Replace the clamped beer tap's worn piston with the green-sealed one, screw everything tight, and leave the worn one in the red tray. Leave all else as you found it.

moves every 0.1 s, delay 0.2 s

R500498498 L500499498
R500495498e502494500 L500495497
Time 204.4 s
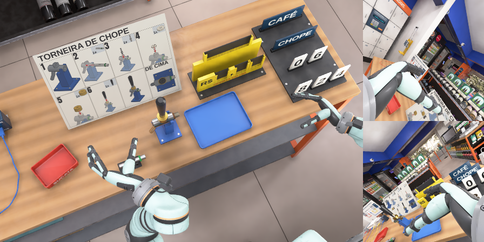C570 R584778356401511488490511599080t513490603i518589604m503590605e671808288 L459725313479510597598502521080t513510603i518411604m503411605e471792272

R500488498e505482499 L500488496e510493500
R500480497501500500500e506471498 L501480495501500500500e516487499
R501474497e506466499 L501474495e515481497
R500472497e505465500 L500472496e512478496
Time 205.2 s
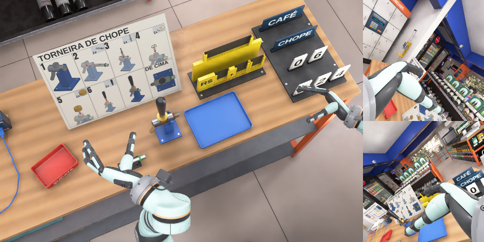C570 R584762356401511488489511599080t513490603i518589604m503590605e675786287 L460709312479510597598502521080t513510603i518411604m503411605e479779270

R499480499e502472500 L499481499e505483494
R499485499e502475499 L499485499e506487493
R499491499e501481498 L498492500e506493494
Re501490499
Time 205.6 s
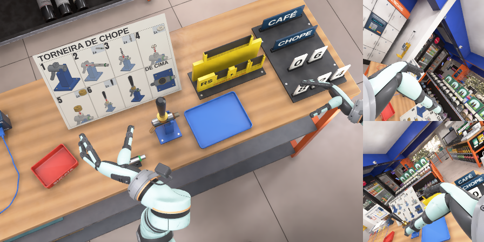C570 R584754356401511488489511599080t513490603i518589604m503590605e676774287 L459702313479510597598502521080t513510603i518411604m503411605e481771268

R499500499499500500500
L499499499499500500500
hold
hold
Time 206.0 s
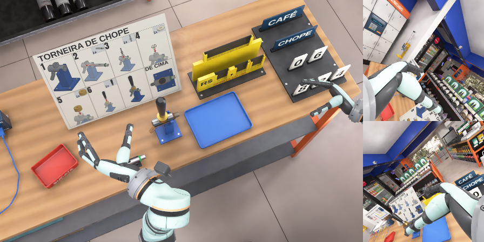C570 R584755356401510488489512599080t513490603i518589604m503590605e676772286 L459702313479511597598503521080t513510603i518411604m503411605e482771267

R500496497500500500500
R498495497498499502500
R494493496493498506500e498499504
R490491496487498511500e498496506
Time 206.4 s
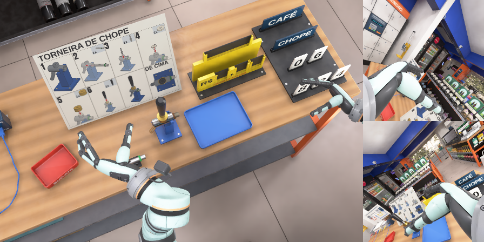C570 R583754356401507487488514598080t513490603i518589604m503590605e676772287 L459701313479511597598503521080t513510603i518411604m503411605e482771267

R488488495482497515500e497495507
R486484495476495519500e496495509
R486482495470494522500e495494510
R486481498464494524500e495493511
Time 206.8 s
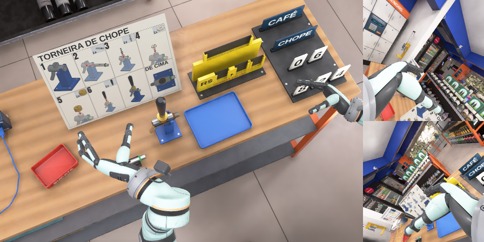C570 R578749355403483483478535591080t513490603i518589604m503590605e675770289 L459701313479511597598503521080t513510603i518411604m503411605e482771267

R487482502458495526500e494491512
R488484507453495527500e495489512
R490487512448495528500e494488513
R492493516444496528500e494488512
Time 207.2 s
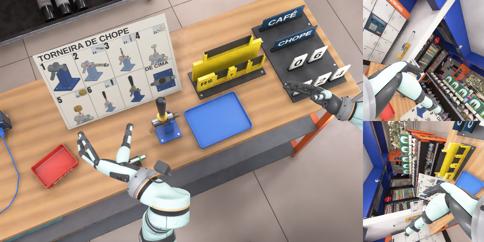C570 R573740357419441501451569553080t513490603i518589604m503590605e673766294 L459701313479511597598503521080t513510603i518411604m503411605e482771267

R493500520440497527500e494486512
R495508522437499527500e495483511
R496516522435501526500e495483510
R497523520433503525500
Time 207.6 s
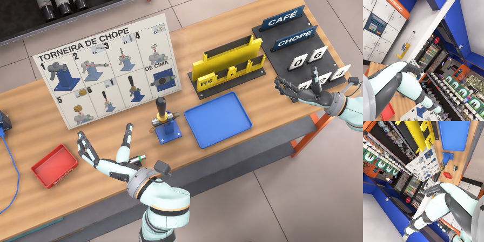C570 R571742370450443565417552481080t513490603i518589604m503590605e670760299 L459701313479511597598503521080t513510603i518411604m503411605e482771267

R499529516434505524500
R501533511434507523500
R502534505436509522500
R503534499439511520500
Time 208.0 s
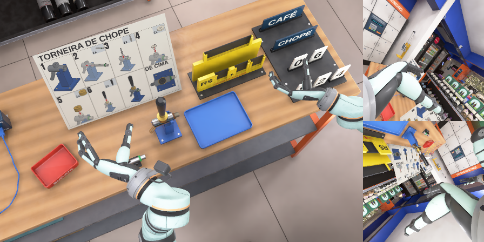C570 R571756377465504594406495465080t513490603i518589604m503590605e668754303 L459701313479511597598503521080t513510603i518411604m503411605e482771267

R504532494443512518500
R504528490447514517500
R503523487451514515500
R503518485456513513500
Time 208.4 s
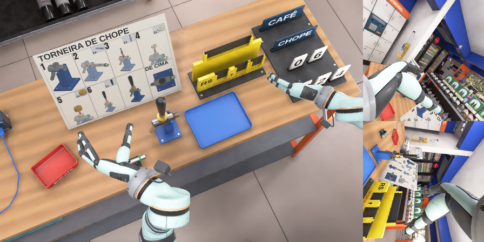C570 R574775375469574560414451515080t513490603i518589604m503590605e668747304 L459701313479511597598503521080t513510603i518411604m503411605e482771267

R503514486463513511500e499489501
R502510487469512509500e499491501
R502506489475509507500e499494501
R501504491481507505500e499497501
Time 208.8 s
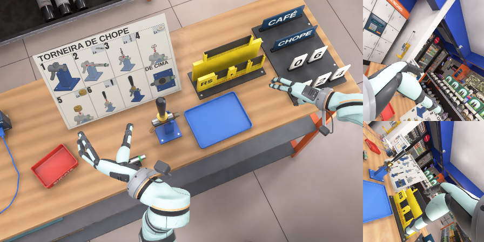C570 R575781369464590525427456552080t513490603i518589604m503590605e667742304 L459701313479511597598503521080t513510603i518411604m503411605e482771267

R500501494488505503500e499498501
R500499496495502501500
hold
hold
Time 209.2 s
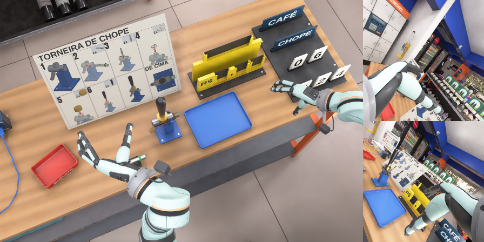C570 R575783366460591510434464566080t513490603i518589604m503590605e667741304 L459701313479511597598503521080t513510603i518411604m503411605e482771267

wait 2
R499498498
R498497497
hold
R499497498
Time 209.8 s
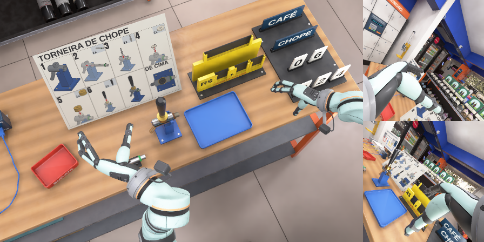C570 R575783366461591510433464565080t513490603i518589604m503590605e667740304 L459701313479511597598503521080t513510603i518411604m503411605e482771267

hold
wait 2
L499498498501500500500
L497495497503498501500
L495491495505496502500
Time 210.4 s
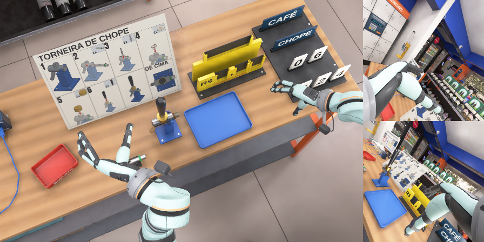C570 R575782366461591510433464565080t513490603i518589604m503590605e667740304 L459701313479511597598503521080t513510603i518411604m503411605e482771267

L492487494508495502500
L490483493511493504500
L490478492514492506500
L492473490518492508500e492501496
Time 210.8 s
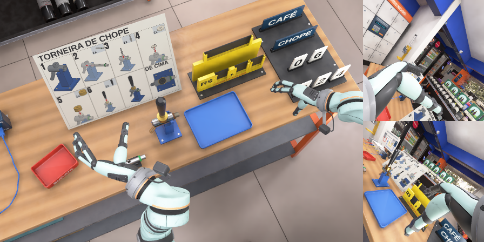C570 R575782366461591510433464565080t513490603i518589604m503590605e667740304 L456697312473501596596503527080t513510603i518411604m503411605e480770266

L494469489521493511500e491501495
L498466489523496513500e488501493
L504463489525499516500e485500492
L512463490527503519500e483500491
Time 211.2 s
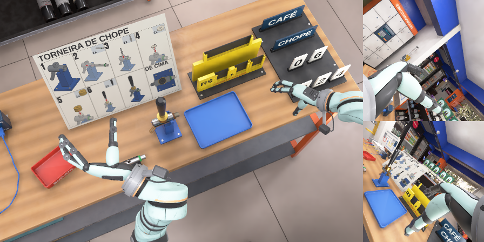C570 R575782366461591510433464565080t513490603i518589604m503590605e667740304 L453684308464471589592507539080t513510603i518411604m503411605e476770264

L520464492527509522500e482501490
L528468496525515525500e482500490
L536474499521521527500e481499488
L543483504516527528500
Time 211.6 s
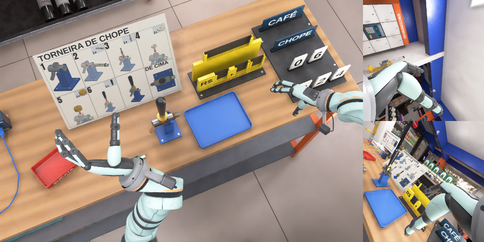C570 R575782366461591510433464565080t513490603i518589604m503590605e667740304 L461667305486431571591519536080t513510603i518411604m503410605e469769261

R500498498 L547493509509532529500
L548506514501536529500
L546519517493539528500e480497484
L543531520484540526500e479496483
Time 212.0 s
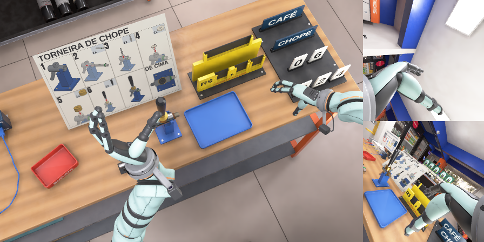C570 R575782366461591510433464565080t513490603i518589604m503590605e667740304 L482661308543425550586552505080t513510603i518411604m503410605e461768256

L541543521474538524500
L544554519468533526500e486496487
L549563514467526529500e492496493
L552572510467517533500e495495497
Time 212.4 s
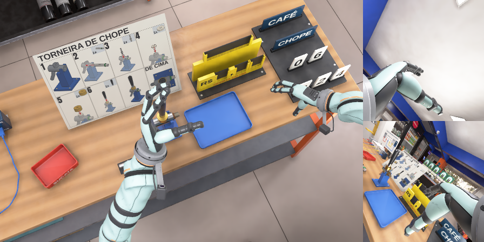C570 R575783366461591510433464565080t513490603i518589604m503590605e667740304 L503678317588460526548569445080t513510603i518411604m503410605e453766249

L549578507468509537500e498494501
L537580506470503537500e501493504
L521577506472497535500e501493504
L507571505475492533500e501492504
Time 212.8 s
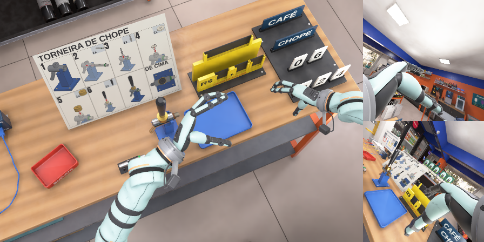C570 R575782366461591510433464565080t513490603i518589604m503590605e667740304 L525713321598516511503544410080t513510603i518411604m503410605e453765249

L494562504479488530500e501493504
L486552504482485527500e501494504
L482543503486484525500e502494504
L479533502490484522500e502494503
